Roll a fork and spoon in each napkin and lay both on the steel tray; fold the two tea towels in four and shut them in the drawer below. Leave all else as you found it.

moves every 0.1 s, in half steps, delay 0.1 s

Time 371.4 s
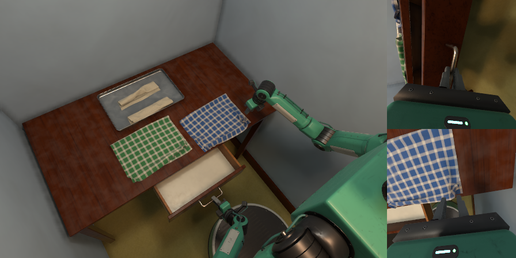C560 R596767435493599510582500557025e677737382 L549819329453557568532582453010e530738228

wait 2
L508494486
L510494482
L512494479
L512494479
L512494479
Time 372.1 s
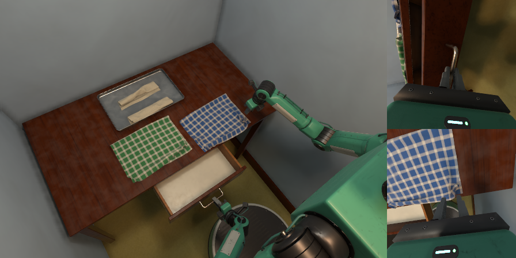C560 R596767435493599510582500557025e676737382 L550819328453557568532582453010e530738227

L512494479
L512494479
L513494478
L513494478
L513494478
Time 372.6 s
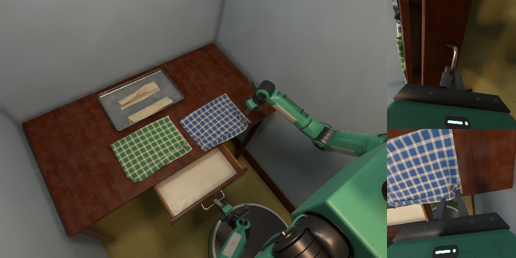C560 R596767435493599510582500557025e677737382 L552819325454557568532582453010e531738225

L512494479
L512494479
L512494479500498500500
L512494479
L512494479
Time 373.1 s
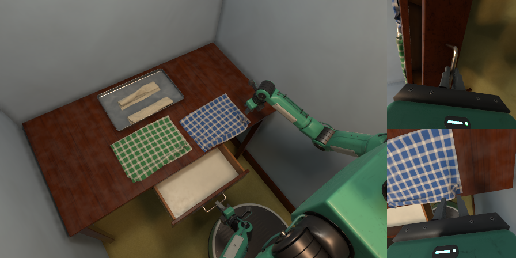C560 R596767435493599510582500557025e676737382 L554819322453557568532582453010e532738223

L512494479
L512494479
L512494479
L512492479
L513492478
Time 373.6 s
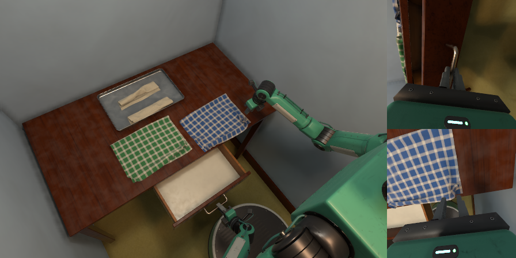C560 R596767435493599510582500557025e676737382 L555819320453557568532582453010e533738222

L514492480
L514492480
L514492480
L514492480
L514492480
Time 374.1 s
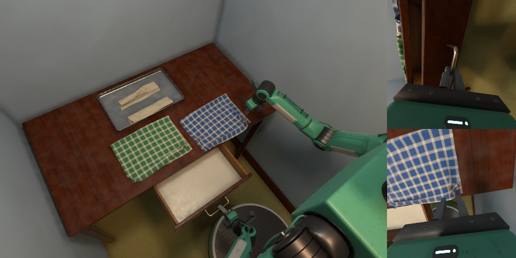C560 R596767435493599510582500557025e676737382 L557819317453557568532582453010e534737221

L512492479
L515492479
L515492479
L515492479
L514492480502498501500
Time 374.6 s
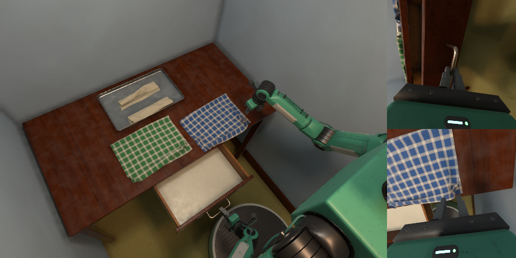C560 R596767435493599510582500557025e676737382 L559819314453557568532582453010e535737219

L514492480
L514492480
L514492480
L515494479
L515494479
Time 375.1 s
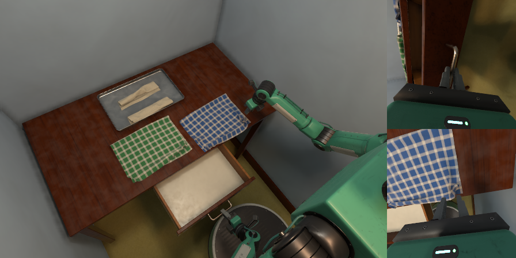C560 R596767435493599510582500557025e676737382 L560819312452556568532583454010e536737218

L515494479
L514494480
L514494480
L515492479
L515492479
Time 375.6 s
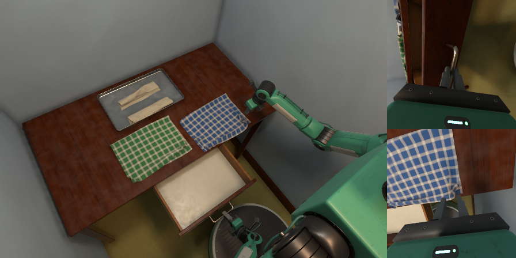C560 R596767435493599510582500557025e676737382 L562819310452556568532583454010e536737217

L515494479
L514494480
L515494479
L515494479
L515494479
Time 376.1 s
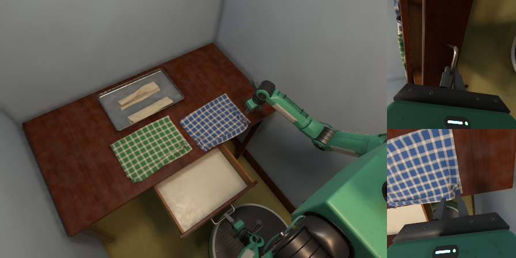C560 R596767435493599510582500557025e676737382 L564819307452556568532583454010e537737215

L514494480
L514494480
L514494480
L515492479
L515494479
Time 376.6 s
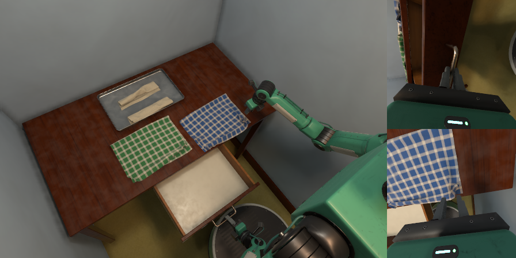C560 R596767435493599510582500557025e676737382 L566819305452556568532583454010e538737214

L515494479
L514494480
L514494480
L514494480
L515494479
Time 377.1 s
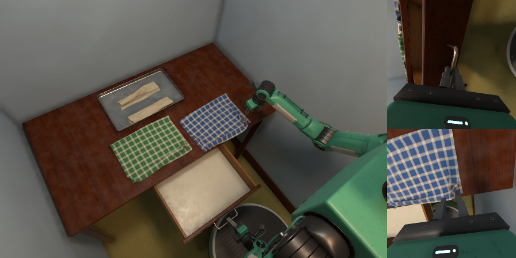C560 R596767435493599510582500557025e676737382 L567819302452556568532583454010e539736213

L515494479
L515494479
L515494479
L515494479
L516494477
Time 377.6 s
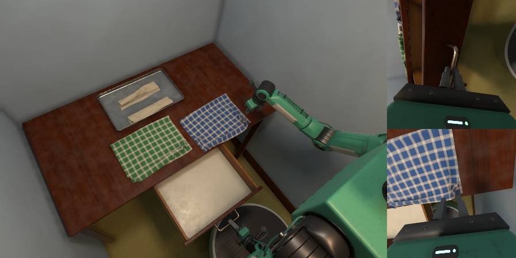C560 R596767435493599510582500557025e676737382 L569819300452556568531583454010e540736211

L520494475
L500500500500500500500
hold
hold
L499502502
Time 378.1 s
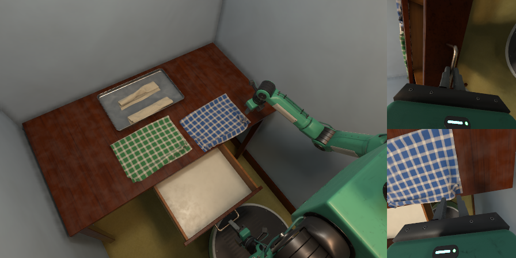C560 R597767435493599510582500557025e676737382 L569819299452555568531584454010e540736211

hold
L500500500500500500500
hold
hold
hold
L501498498
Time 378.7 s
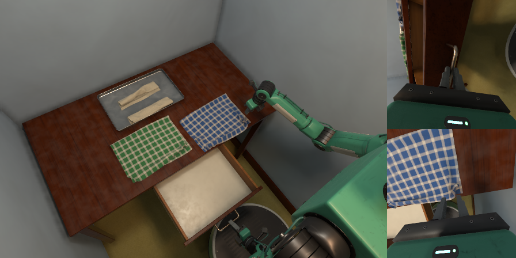C560 R596767435493599510582500557025e676737382 L569819299452555568531583454010e540736211

hold
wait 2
L501498498500500500522
hold
hold
L500500500
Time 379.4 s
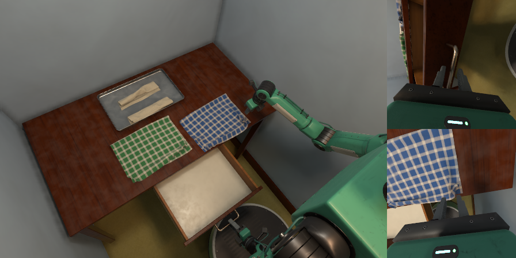C560 R596767435493599510582500557025e676737382 L569819299452555568531583454032e540736211

hold
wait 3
R500498497500500500503 L508492489498500499500
R497498498500500500510 L515486479500500497504
R492498497 L523476470498500496500
R488500496 L525466471496500495500
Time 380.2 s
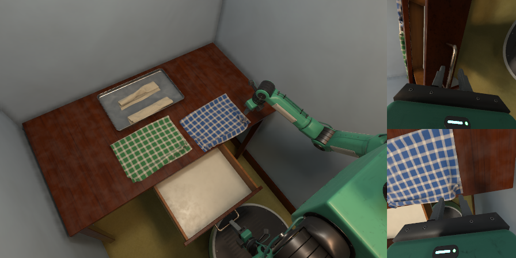C560 R596767435493599510582500557035e676737382 L571817297452556568532583454036e540735209

R483502496 L521456481494496491500
R480504498497500500500 L513450499495490487500
R476506500 L509446511493486483500
R473508500 L509440516491484481500e494496498
R470508501498500499500 L509438519491486481500
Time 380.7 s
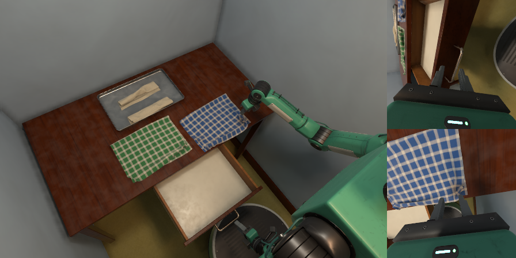C560 R590768435493599509582500557035e671737382 L576805295455565561545575452036e539732204

R469510503 L509438521493486483500
R467512501498500499500 L509444521493486483500
R467512501 L510450524493484483500
R470510501498500499500 L508458527495478482500
R471508499 L509462533501472481500
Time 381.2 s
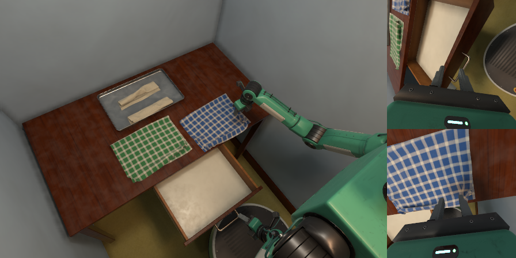C560 R582772435495600507582500557035e663735383 L578791301459577550563563454036e540733205

R472510498 L513466541505470482500
R474512499499500502500 L516470548504468483500
R474510499 L518474554504468483500e556542546
R473508500 L521478561504468483500
R472510498498500499500 L518484564504468483500
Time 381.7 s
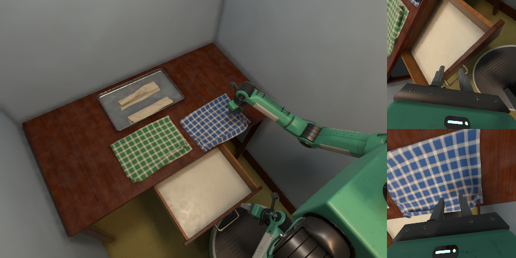C560 R574775436495600506582501557035e656733383 L582783313459582541582552477036e552741212

R472510498 L520490563505468482500
R476508500 L518496559507470483500
R477508498 L514502556505472486500
R477508498500500500500 L511504557505472489500
R478508499 L509506557507472490500
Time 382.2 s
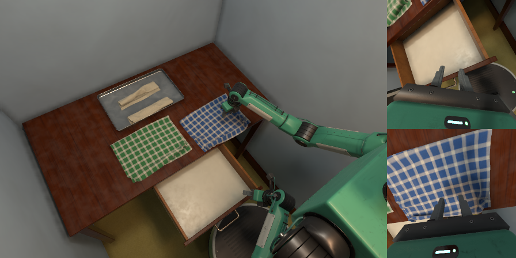C560 R567778435495600505582501557035e649731383 L586782329461586533592540503036e569749226

R478506499 L508508555506474492500
R478506497498500499500 L507508556506476492500e537512558
R478506499 L507508556506476492500e536510560
R478506499 L508508559506474492500e540506562
R480508498 L508508559506474492500
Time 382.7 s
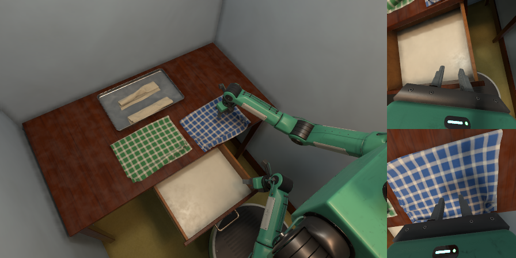C560 R561780436496600504582501557035e642727384 L588785346460587528590531529036e583753243

R481506499 L506506558506474492500
R486502500 L505506545505480493500
R490500500 L504504532503486495500
R496500499 L503500517
hold
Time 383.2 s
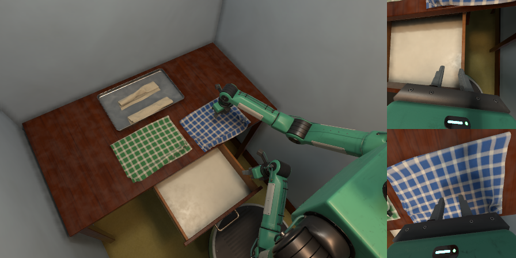C560 R557781436496600504582501557035e639725384 L589787357461589524586526544036e590753253

hold
hold
hold
hold
Re502492511
Re510484527
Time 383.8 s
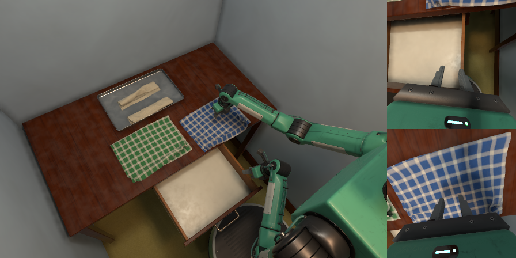C560 R557782436496600504582501557035e638725384 L589786357461589525586526544036e590753254

R500496497499500502500e515478538
Re516474540
Re514472539
Re511470540
Re508468537 L500500497
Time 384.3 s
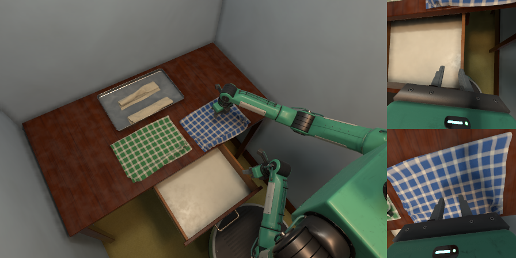C560 R557782436496600504582501557035e644719394 L589786357461589525586526544036e590753254

hold
hold
hold
hold
B502500500
B511500499
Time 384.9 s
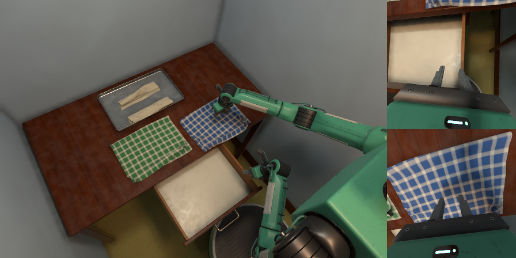C560 R557782436495600504582502557035e645716397 L589787357461589525586526544036e590753254

B524500499
B538500498
B546500498
B549499497
B547499498
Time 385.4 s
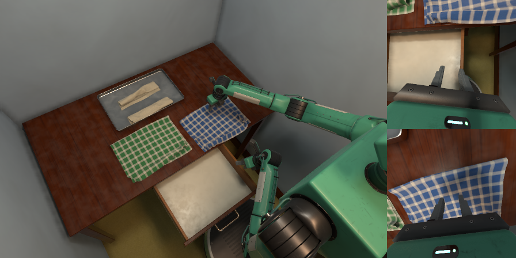C560 R548782451496600504583502556035e637716408 L580787371461589525586526544036e582753266

B540500498
L505496493 B527500498
B512500499
hold
hold
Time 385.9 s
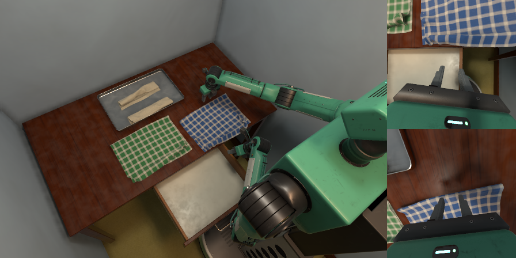C560 R541782463496600504583502556035e629717422 L572787383461589525586526543036e572753280

hold
hold
hold
hold
hold
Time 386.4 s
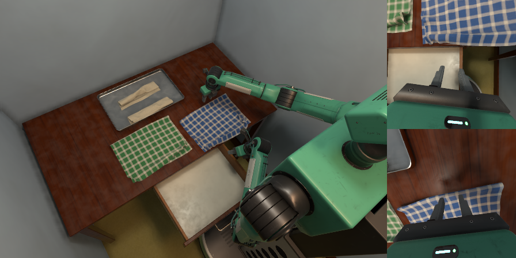C560 R541782463495600504583502556035e628717422 L572787383461589525586526543036e572753280

hold
hold
hold
R498498496 L498496506501500498500
R497498493 L498492513502498494500
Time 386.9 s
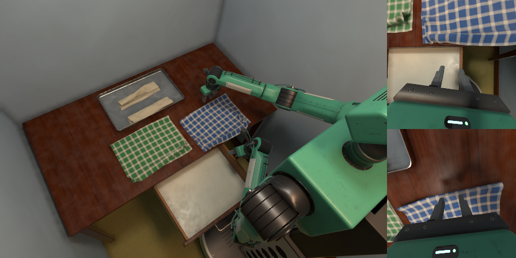C560 R541782463495600504583502556035e629717422 L572786384461589525587525543036e572753280

R497500491 L497488522502496489500
R498502489 L495488528503496488500
R496502488501498498500 L493490532503498488500
R496502488 L495490533503498488500
R497502491 L496492531503496488500
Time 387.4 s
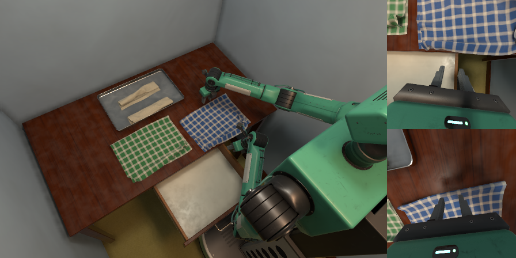C560 R540782461496600504582501557035e628717421 L571784390469591526587516546036e573753285

R500502490 L497492532503496488500
R498502489 L497494532503496488500
R497504491499500497500 L497496532503496488500e481498535
R497504493 L497498532502496489500e464500538
R497502493 L496498531501496491500e472498537
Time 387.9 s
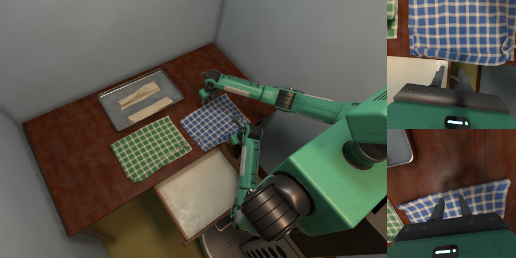C560 R540784459497600504582500557035e627718420 L571783399478594528587506550036e573752293

R497504491 L496500531502496494500e488496535
R500504490 L497502532e481496535
R500504490 L499504530501496498500e468496539
R498504492 L496506531e474494538
R497506493498498499500 L496508531499496497500e474492538
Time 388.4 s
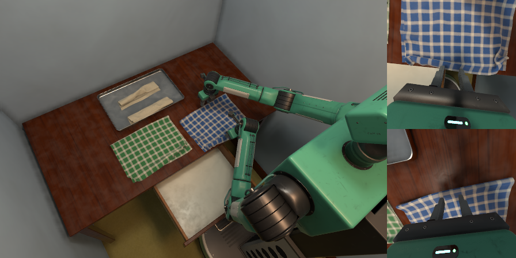C560 R539785457497600504582500557035e626718419 L570784408481594528585502553036e567751302

R499506494 L497510532499496497500e470492540
R499506494 L497510532501496498500e476490539
R500508493 L500512529501496498500e479490534
L501510523501496498500e477490530
R501502496 L500508514e479492524
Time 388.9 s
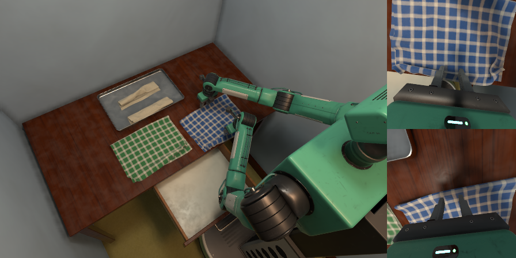C560 R539788456498600503582500557035e625718418 L569787417481594527583501556036e561749311

L500502507e488496514
hold
hold
L499498497
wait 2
L498498499
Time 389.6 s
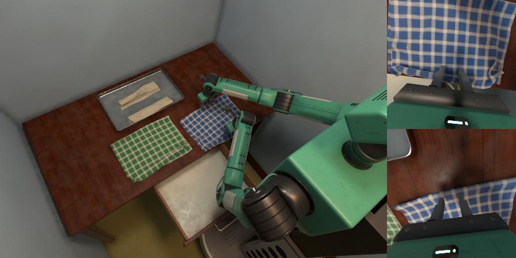C560 R539788456498600503582500557035e625719418 L569788418481594527582500557036e558748314

hold
hold
L499500497
hold
hold
R502502497498502499500 L499500497498500499500
